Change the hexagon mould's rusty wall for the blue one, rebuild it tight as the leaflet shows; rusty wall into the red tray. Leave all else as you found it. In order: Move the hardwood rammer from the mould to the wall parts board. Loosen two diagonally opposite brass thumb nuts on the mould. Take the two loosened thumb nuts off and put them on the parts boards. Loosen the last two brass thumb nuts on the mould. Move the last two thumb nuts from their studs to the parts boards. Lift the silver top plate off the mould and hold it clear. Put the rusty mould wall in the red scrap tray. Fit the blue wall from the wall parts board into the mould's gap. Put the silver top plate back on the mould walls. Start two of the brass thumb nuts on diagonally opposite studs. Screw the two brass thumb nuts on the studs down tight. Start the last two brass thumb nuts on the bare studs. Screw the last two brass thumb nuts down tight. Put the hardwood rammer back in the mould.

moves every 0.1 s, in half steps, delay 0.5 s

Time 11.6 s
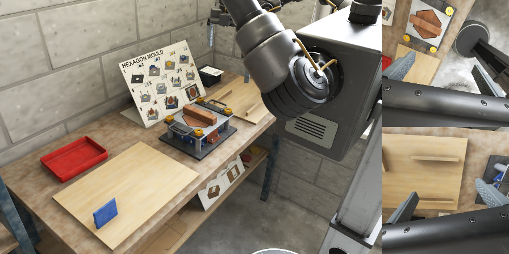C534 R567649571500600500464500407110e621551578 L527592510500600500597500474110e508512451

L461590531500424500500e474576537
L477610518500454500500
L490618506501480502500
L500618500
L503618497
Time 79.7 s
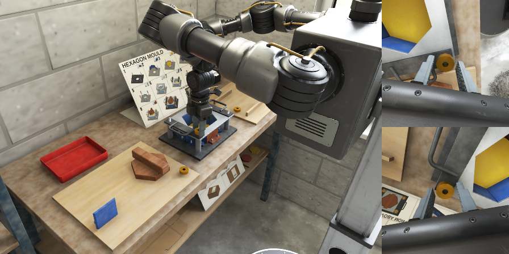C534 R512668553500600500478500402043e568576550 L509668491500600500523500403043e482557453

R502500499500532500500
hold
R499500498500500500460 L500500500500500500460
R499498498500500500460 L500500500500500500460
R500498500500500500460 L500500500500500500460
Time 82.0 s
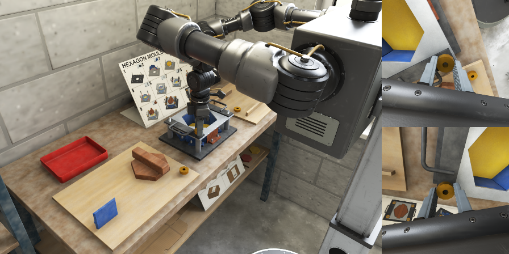C534 R512668553499600500492500400032e568573550 L509668491500600500537500407031e480561452

R498500496500384500500e498500496 L500498500500384500500
R500500496500384500500e498504501 L499498498500382500500
R500500496500382500500e497500499 L499498498500382500500
R500500496500384500500e499500498 L499498498500384500500
R500500496500384500500e499500498 L499498498500384500500
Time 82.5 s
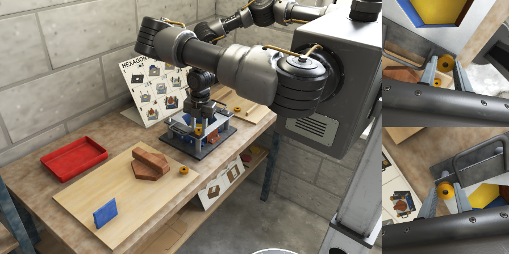C534 R512668554500600499579500438032e567568549 L509668491500600500598500480031e478567449

R500500496500384500500e499500503 L499498498500384500500e500508496
R502500495500384500500e501500502 L499498498500384500500e501496502
R502500495500382500500e501500502 L499498498500382500500
R503500497500382500500e503500501 L499498498500382500500e499496503
R499498498499384498500e497502499 L499498498500384500500
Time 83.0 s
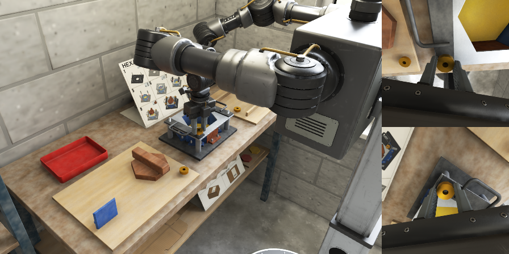C534 R511668554500600500595500532032e566568548 L509668491500600500570500571031e476573447

R499498498499386498500e499502498 L499498498500386500500e501506497
R499498498500386500500e500502500 L499498498500386500500e497494499
R501498497500384500500e501498502 L499498498500384500500
R501498497500382500500e499496498 L499498498500382500500e499498503
R501498497500382500500e500496500 L499500498500382500500e500494504
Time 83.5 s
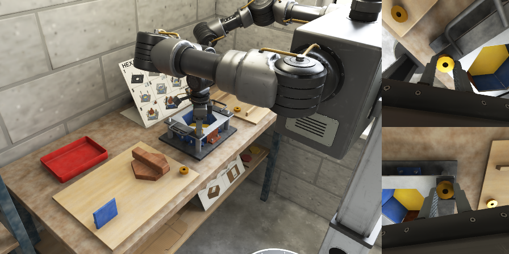C534 R512668553500600500525500597031e566568548 L509668491500600500479500598031e476573447

R501498497500384500500e501498502 L499500498500384500500
R499498498500384500500 L499500498500384500500
R499498498499384498500e495490493 L499500498500384500500e498516494
R499498498499390498500 L499498498500390500500e502500504
R501496497500428500500 L499494498500428500500
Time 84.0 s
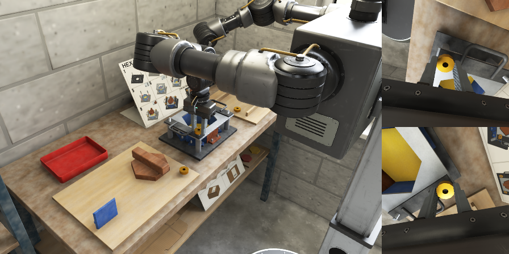C534 R512668553500600500433500575031e566567548 L509668491501600500407500537031e476573447

R501492497500468500500 L499492498
L499494498500494500500
hold
hold
hold
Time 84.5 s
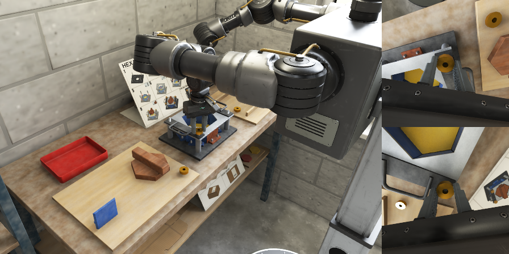C534 R512667553500600500400500495031e565565547 L509667491500600500413500452031e476574447

R502486499 L502486499
R502472499500504500500 L501472497498504501500
R509454505500518500500 L495454489500518500500
R519446516500536500500 L489448474500538500500
R532456530500566500500 L482458456500570500500e477452464
R545474542500594500500 L476474441500596500500e472458453
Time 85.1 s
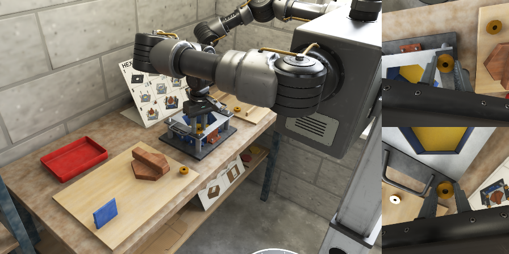C534 R512667553500600501400500492031e566564547 L509667491500600500414501449031e475573446

R552492548500608500500 L472490431500608500500e468470444
R553496552500610500500 L469496430500612500500e470480441
R552500548500610500500 L469500430498614501500e469484439
R552500548500610500500 L469500429498614501500e473488440
R552502548500610500500 L469500430500612500500e474484435
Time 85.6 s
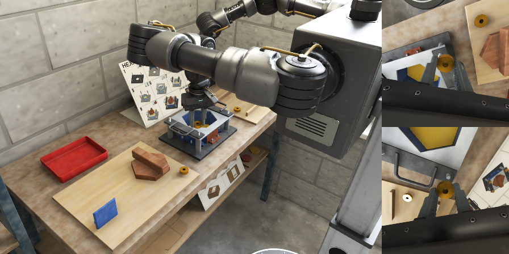C534 R516657557500600501403500524031e573558554 L506657485500600500402500481031e471563440

R552502548500610500500 L471500430500612500500
R552514548500610500500 L471500430500614500500
R552528548500608500500 L469502430498614501500
R546556544500598500500 L469512430498614501500
R538580534500580500500 L470526432500610500500e485512433
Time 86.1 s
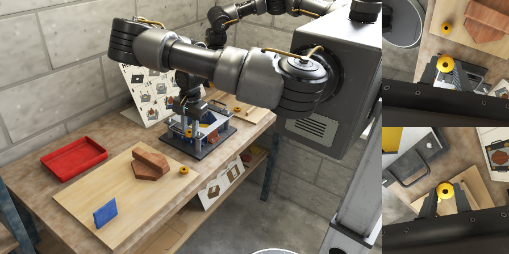C534 R529656569500600500463500593031e586563565 L499656468500600500428500569031e464559424

R524602521500550500500 L472552438500600500500
R510606509502524499500e490566487 L474578448500586500500
R501594502e479556480 L484600466500556500500
R498578501e481548480 L492610481500528500500
R500554500e490536487 L498600494
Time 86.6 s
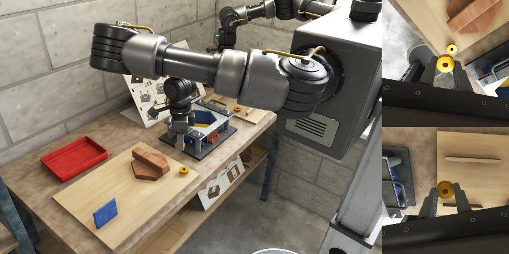C534 R541664581500600499549500587031e596574572 L491658451500600500515500599031e459560407

R500536500e494522490 L503580501
R503516501 L503554501
L502534499
L500516500
L500506500
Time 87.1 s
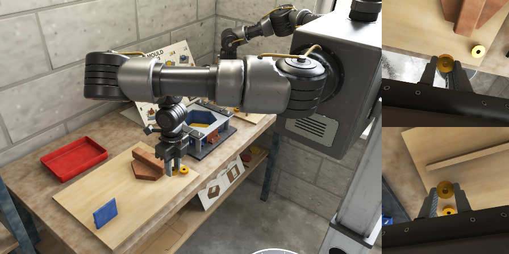C534 R543687583501600500562500578031e593587568 L487679441500600499562500578031e458576402

hold
hold
R500502500500500500515 L500500500500500500515
hold
hold
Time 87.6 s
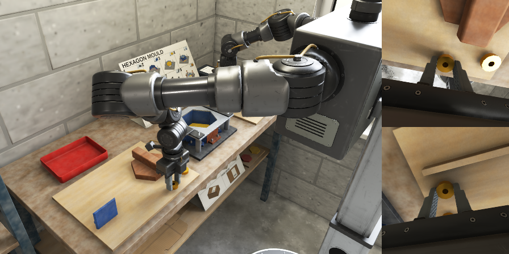C534 R543690583501600500562499578031e593589567 L487690442500600500562500578031e459582403

hold
hold
R500498500
R499486498 L502492499
R499464498 L500476500
R500434500 L500452500
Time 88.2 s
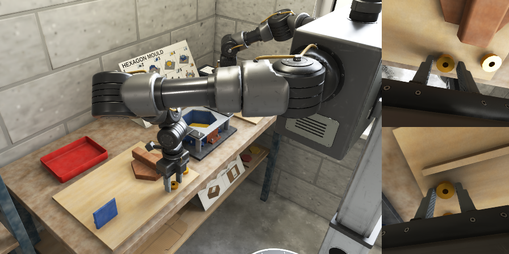C534 R543690583501600500562500578046e593589567 L487690442500600500562500578046e459582403

R501406502 L500430500
R498388496 L502416499500502500486
R495382489498504501500 L502412499
R485392467498508501500e502416506 L500424500500500500500e498438494
R471410445500514500500e482414492 L500442500
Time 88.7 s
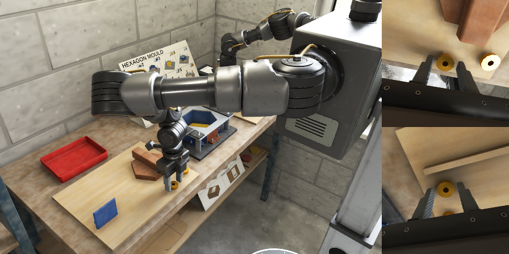C534 R543686583501600500562499578046e594585569 L487687442500600500562500578046e458579402

R459440420499518498540e464438480 L500466500
R448468405499522498540e446464468
R445488397499524498540e443486465 L498498501
R442494396500526500534e438496460 L498498501
R444502395498526501500e436498455 L500500500
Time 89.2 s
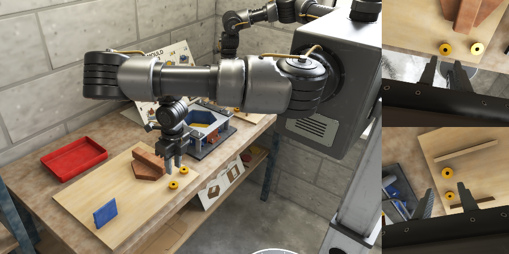C534 R541660579499600500565500576046e596565572 L487668442500600500563500578032e457565400

R444498395498526501500e431492446
R444500395500526500500
R444504395500526500500
R446516399500524500500
R449532406500522500500
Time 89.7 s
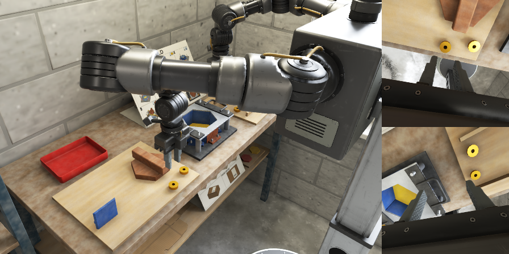C534 R528654556500600500579500561090e582561563 L487665442500600500562500578032e457564399

R462546427500516500500
R478550457500510500500
R491540484
R498522496
hold
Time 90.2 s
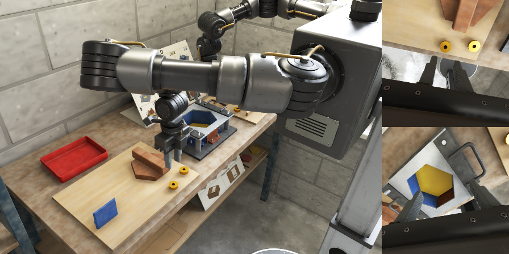C534 R515655530500600500590500543090e566565548 L487665442500600500563500578032e457563400

hold
hold
R499518498
R500536500500502500500
R500552500
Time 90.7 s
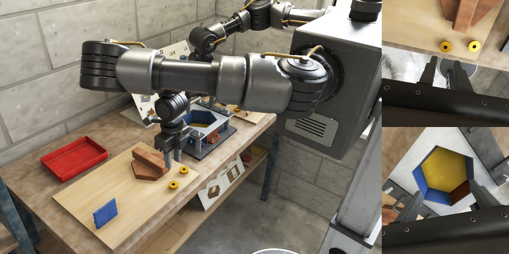C534 R510664522501600500593499537090e562571543 L487665442500600500563500578032e457563400

R499554503
R500550500
R500544500501500502500
R500534500
R501524502
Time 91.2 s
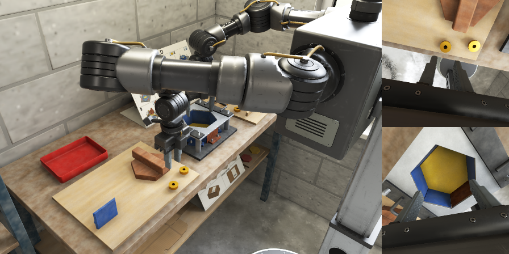C534 R510669522500600500593500537090e562575542 L487665442500600500563500578032e457563400

R500512500
R500504500498500501520
hold
R502496499500500500500
hold
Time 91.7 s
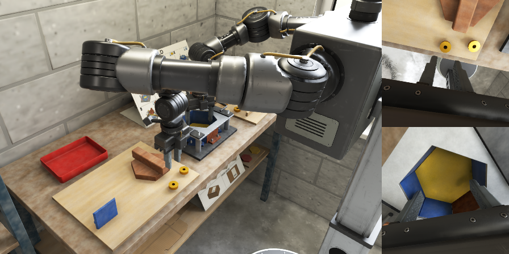C534 R510680522500600500593500537090e561582540 L487665442500600500563500578032e457563400

hold
hold
hold
hold
hold
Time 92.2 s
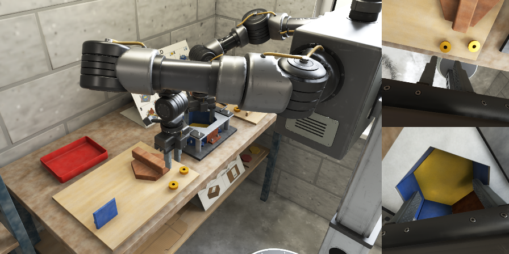C534 R510681522500600499593500537100e561582540 L487665442500600500563500578032e457563400

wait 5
R500484500
R500472500
R500460500
R499450498
R501450497
R501448497 L504496498
R502434499 L506480504501504502500
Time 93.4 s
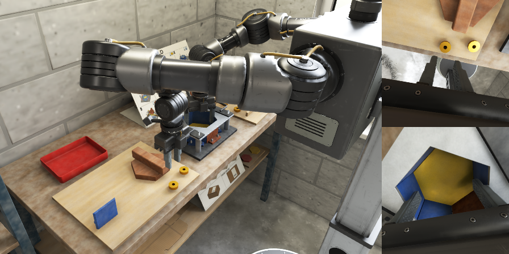C534 R510681522500600499593500537100e561582540 L487665442500600500563500578032e457563400

R503416503 L510462515501510502500
R513400512e515416526 L524458544507528506500
R532400526e530410537 L540468572510546509500
R556424553e551432557 L552482595513560510500
R574458571e571462573 L555492603515564509500
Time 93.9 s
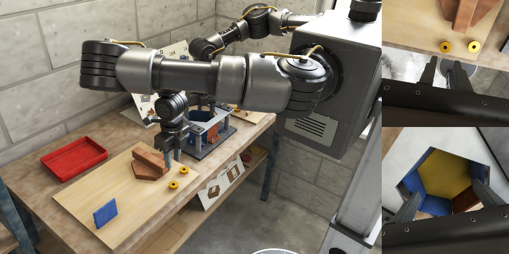C534 R510672522500600500593500537100e562575542 L487665442500600500563500578032e458563400

R585480586e581478577 L556498607516564508500
R584488585e586482573 L556500605518564508500
R585488582 L557498602519564505500
R586486577 L555496598519564503500
R586486579 L558496600520564501500e522516549
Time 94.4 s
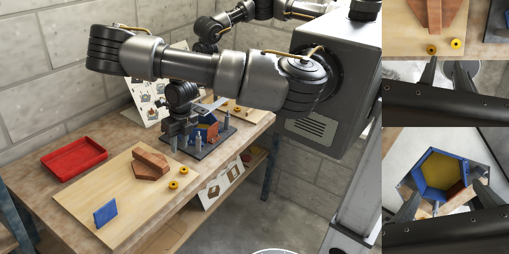C534 R517654529500600500593500537100e571561553 L494658457496600508585500553032e461558417

R584486580 L559496601519564499500
R585488582 L560498601519564494500
R584488580 L560502601519564492500
R583488581 L556514594519560492500
R582486579e588486525 L551528583516556491500
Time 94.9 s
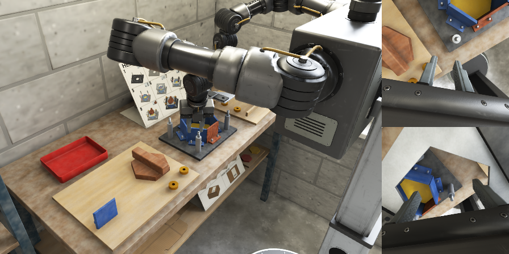C534 R537654550500600500593501537100e593559569 L508657484500597524600500501032e467562433

R582486579e586486519 L537538554510538494500
R580486573e577488514 L520538528507520497500
R565486558 L507526506504506498500
R547484541
R522484517
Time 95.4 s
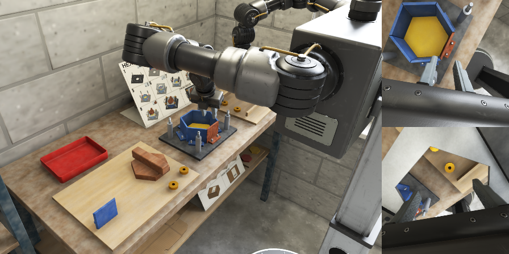C534 R558654571500600499593501538100e615558578 L522659509519593533586500450032e473570443

hold
hold
R498486496
hold
hold
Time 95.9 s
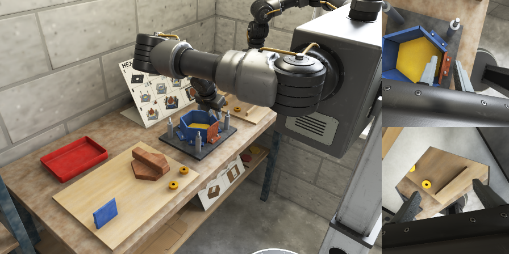C534 R574654587500600499593501537100e629558581 L526666515526591533579500438032e475575446

hold
L501496493
hold
hold
hold
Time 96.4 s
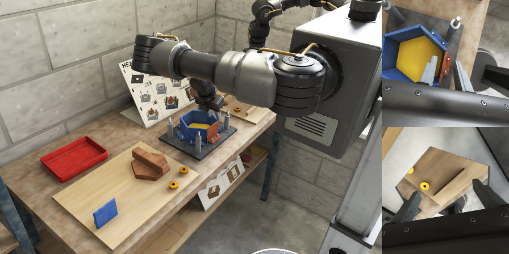C534 R574654587500600500593500537100e629558581 L525666515526591533579500439032e475575446

hold
hold
hold
hold
hold
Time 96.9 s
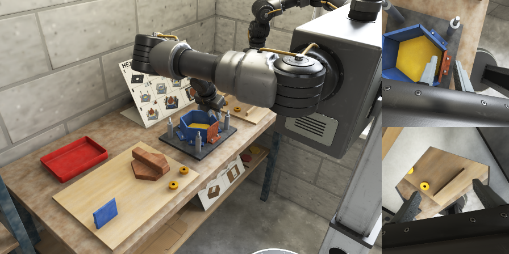C534 R574654587500600500593500537100e629558581 L526665514526591533579500439032e475575446

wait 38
L500514496500502500500
L500530496
L500542496502502499500
L500542496502502499500
L500540496
L502536495
L500526496
L500518496e503506503
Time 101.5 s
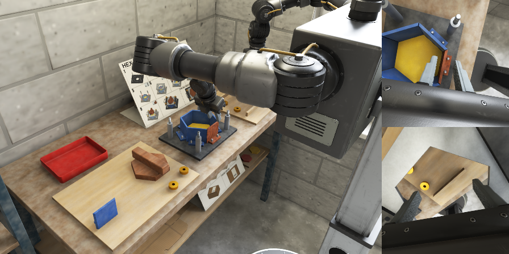C534 R574654587500600500593500537100e629558581 L525669514526591533578500438032e476578446

L500508496e504502505
L501502497
hold
L500498496500500500468
hold
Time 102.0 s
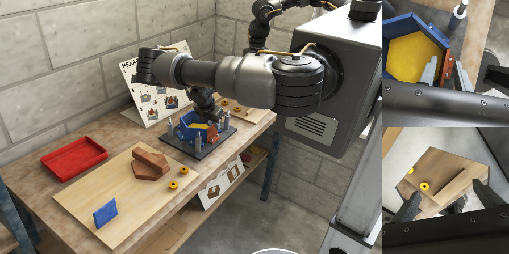C534 R574654587500600500593500537100e629558581 L525678514527591533578500437032e477584446

hold
hold
hold
hold
hold
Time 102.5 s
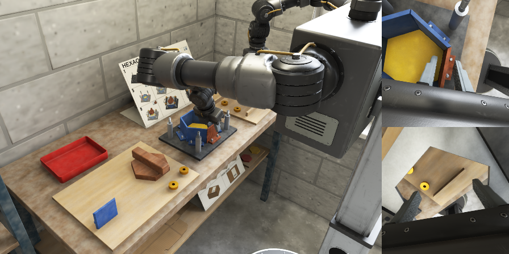C534 R574654587500600500593500537100e629558581 L525679514527591533578500437031e477584446

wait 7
L501484497
L501470497
L501458497
L500450496
L502426495
L498402496
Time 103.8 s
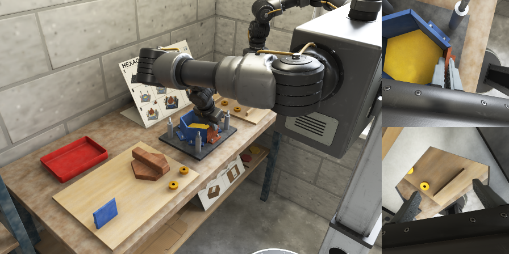C534 R574654587500600500593500537100e629558581 L525679514527591532578500437006e477584446

L493384494502498499500
L481384490500492500500
L448408484500480500500
L411440478500468500500e468452442
L385472471500460500500
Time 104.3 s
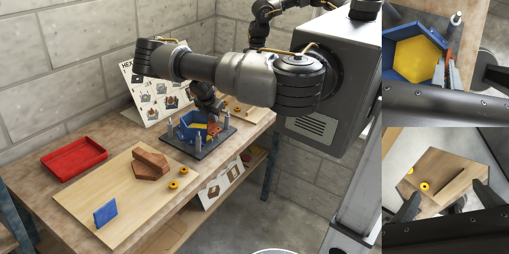C534 R574654587500600500593500537100e629558581 L525664514527591533578500437006e475573445

L373488470502456499500
L373496470503456501500
L375498469501456502500
L375494469501454502500
L375496469500454500500
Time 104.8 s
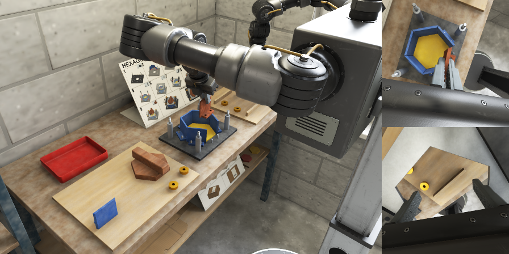C534 R574654587500600500593500537100e629558581 L510646511520591537588500453006e468560434

L375496469500456500500e486498454
L372496468500456500500e489498463
L374494467501456502500e492498469
L376496466501454502500e493500473
L376496466501454502500
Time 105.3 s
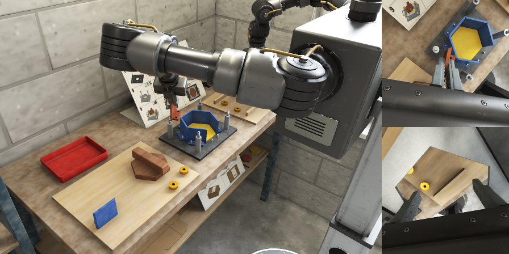C534 R574654587500600500593500537100e629558581 L479646505505590542599500489006e462561418

L377494468500456500500
L376496466500456500500
L378496466501456502500
L378498466501456502500
L381504467501456502500
